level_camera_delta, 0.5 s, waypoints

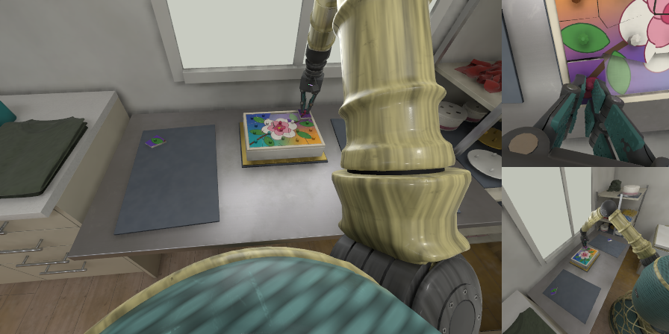R 239 536 788, 1 100 0, -94 1 33, 11. Base. Head -32 50. Camera 1430, 0 77 64, 100 0 0

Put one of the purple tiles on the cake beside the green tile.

R503502500500500500497 B500500500 E503497
